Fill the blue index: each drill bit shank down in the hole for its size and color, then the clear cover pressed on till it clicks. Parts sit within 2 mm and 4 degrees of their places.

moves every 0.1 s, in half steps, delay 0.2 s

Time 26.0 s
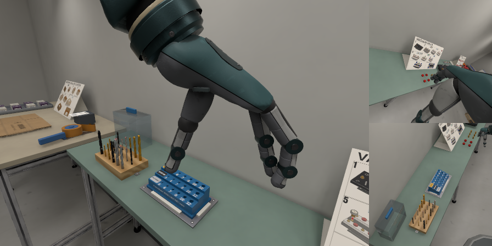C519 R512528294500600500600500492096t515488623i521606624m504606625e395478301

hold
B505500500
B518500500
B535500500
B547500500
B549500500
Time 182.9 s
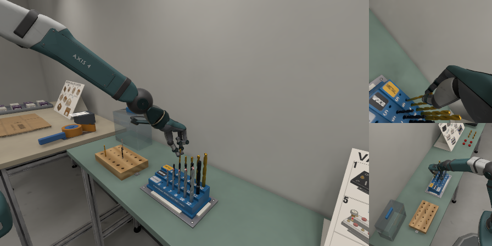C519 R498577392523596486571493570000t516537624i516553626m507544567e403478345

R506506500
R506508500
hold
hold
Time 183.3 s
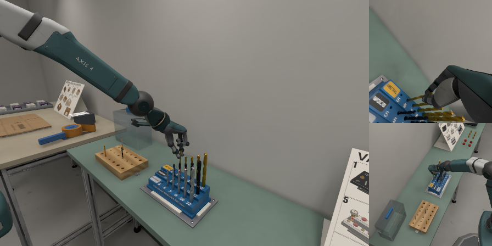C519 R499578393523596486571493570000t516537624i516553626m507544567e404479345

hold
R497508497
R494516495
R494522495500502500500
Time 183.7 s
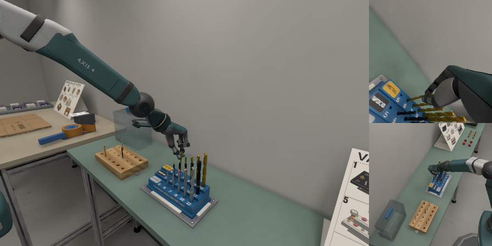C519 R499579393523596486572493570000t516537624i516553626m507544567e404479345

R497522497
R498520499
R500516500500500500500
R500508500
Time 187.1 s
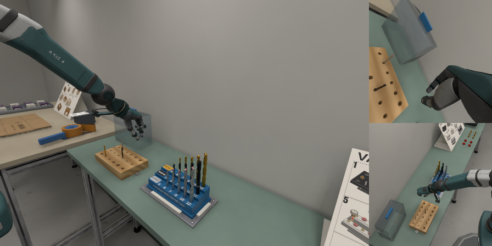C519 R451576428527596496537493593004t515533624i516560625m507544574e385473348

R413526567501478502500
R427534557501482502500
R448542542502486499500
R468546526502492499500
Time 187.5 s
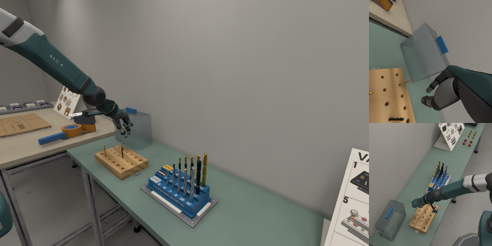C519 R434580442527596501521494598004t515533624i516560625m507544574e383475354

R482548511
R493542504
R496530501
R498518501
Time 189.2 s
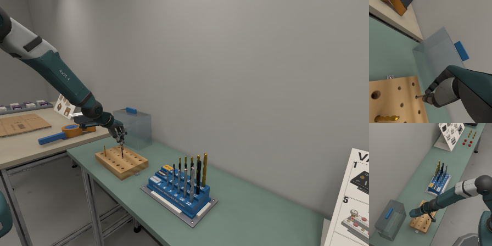C519 R426594448527596503514493599000t515538624i516554625m507544573e385479364

R500498500
R500494500m500500497
R500490500
R500484500
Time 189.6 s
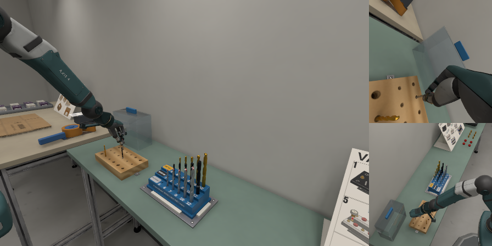C519 R426594448527596503514493599000t515539625i516555626m507544569e385479364

R500472500
R500458500
R503448495
R511448488500504500500
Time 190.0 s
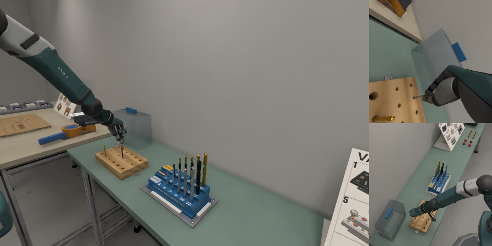C519 R426591448527596503514493599000t515539625i516554626m507544567e384478362

R526454469500508500500
R547464447498514501500
R564474427498520501500
R574482418500524500500
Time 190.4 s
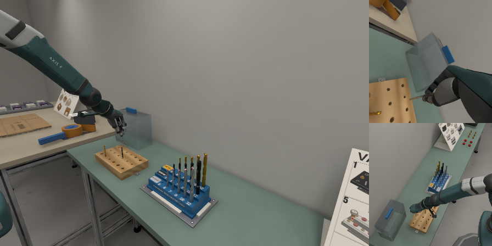C519 R430579444527596502518493598000t515539625i516554626m507544567e381474352

R577488415500524500500
R577492415500524500500
R579496412500526500500
R581498412500526500500
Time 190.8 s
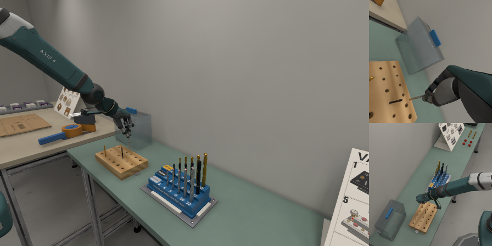C519 R442576430527596498532493594000t515539625i516554626m507544567e381472346

R580498410498526499500
R580498410498526499500
R580500410499526498500
R582502409499526498500
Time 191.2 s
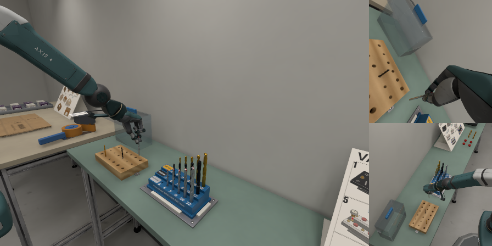C519 R457575413526596494549493587000t515539625i516554626m507544567e383471341

R578508411498526501500
R572514417498524501500
R560520433499518498500
R544530450499512498500
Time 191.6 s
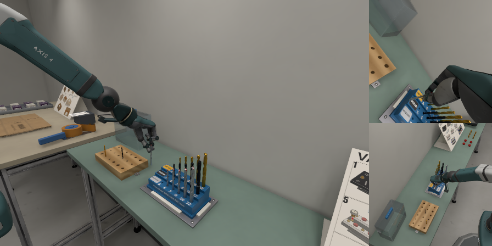C519 R473576395524597489564493576000t515539625i516554626m507544567e386472339

R526532467499508498500
R512528484
R504516493
R501508498
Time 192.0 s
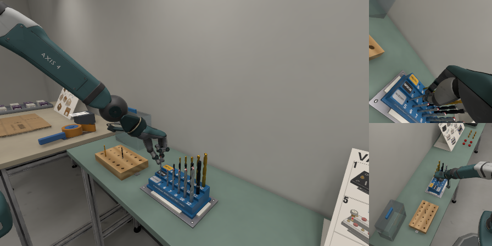C519 R482582385523596486572493569000t515539625i516554626m507544567e393474340

hold
hold
hold
hold
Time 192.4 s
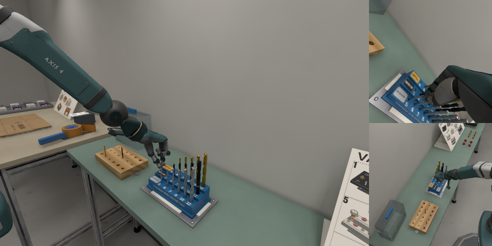C519 R482583384523596486572493569000t515539625i516554626m507544567e394474340

R502500501
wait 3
R496502501
hold
R498504501
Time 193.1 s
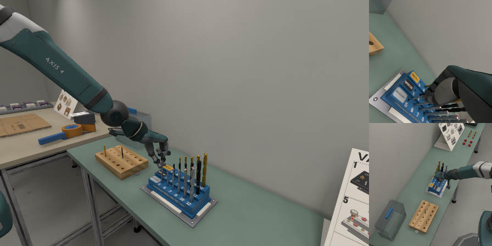C519 R482583385523596486572493569000t515539625i516554626m507544567e394474340

R502506499
R506508500
R506508500
hold
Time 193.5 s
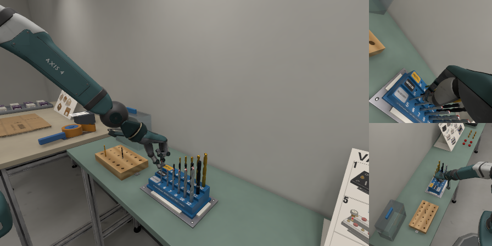C519 R482584385523596486572493569000t515539625i516554626m507544567e395474341

R500502500
Rt502507498m500500499
hold
R500502500
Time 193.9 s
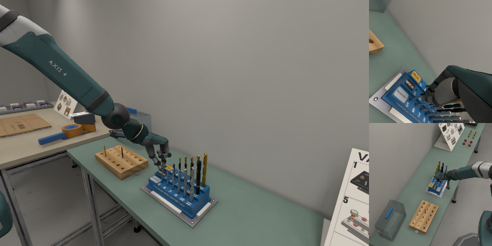C519 R483585385523596486572493569000t515539625i516554626m507544567e396475341

R499508498
R499516496
R499520498
R499522498
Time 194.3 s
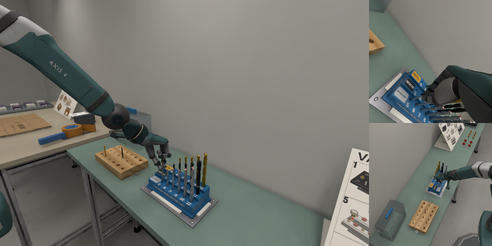C519 R483586385523596486572493569000t516539625i516554626m507544566e396475341

R500520500
R500516500
hold
R500502500
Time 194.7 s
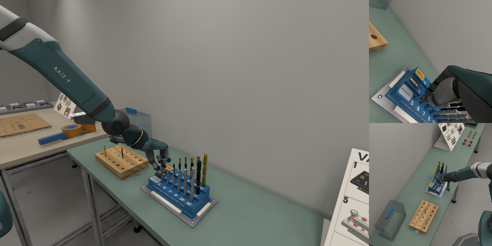C519 R483590384523596486572493569000t516539625i516554626m507544566e399476343

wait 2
Rt501504499i501496499
Rt500501500i500501500
Rt500498500i500502500
Rt500496500i499504500
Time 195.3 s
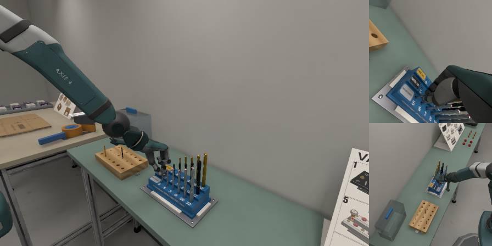C519 R483591384523596486572493569000t516539625i516555626m507544566e399476343

Rt500493499i499509499m500500502
Ri499510499m500500505
Rt500498499i500506498m500500506
Ri500502500m499500505
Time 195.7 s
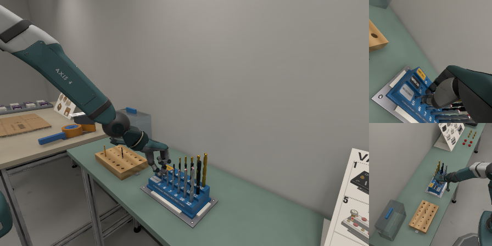C519 R483591384523596486572493569004t515532625i516559626m507544568e399476343

R500494500t500502500i500499500
R500482500m500500502
R500468500m500500501
R498454501
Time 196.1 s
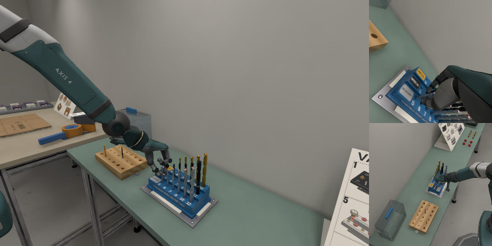C519 R483590384523596486572493569004t515533624i516561625m506544573e398476342

R484450511500496500500i500499500
R465456529500490500500
R446470549500484500500
R429482564501480502500
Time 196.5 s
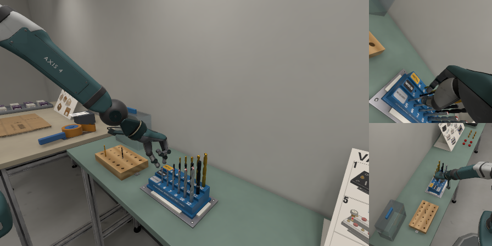C519 R479581387524596487569492572004t515533624i516560625m506544574e391473340

R419490572501476502500
R416496575501474502500
R414502575501474502500
R414504577501474502500
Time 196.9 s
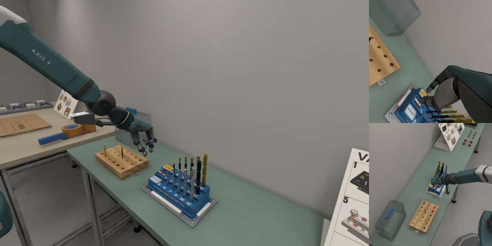C519 R466578399526596490559493580004t515533624i516560625m506544574e385471339

R414508577501474502500
R412510578500474500500
R416516575500474500500
R420520569500476500500
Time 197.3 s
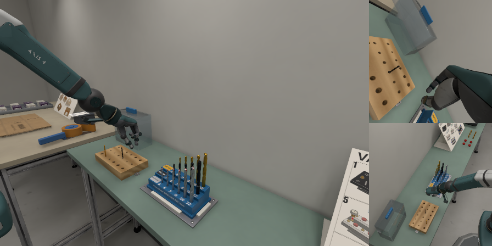C519 R449579413527596494543493590004t515533624i516560625m506544574e381471341

R432528559501480502500
R450538544501486502500
R469544528502492501500
R485548513
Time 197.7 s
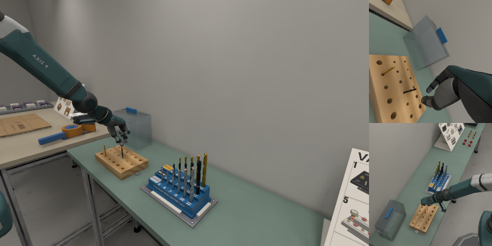C519 R434585426527596499528494596004t515533624i516560625m506544574e381472347

R493542504
R496530501
R498516501
hold
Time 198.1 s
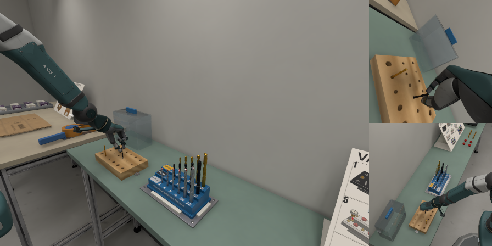C519 R433592428527596500527493596004t515533624i516560625m506544574e384474352

R500502500
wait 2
Rt500505500i500496500
hold
Rt499505500i500496500
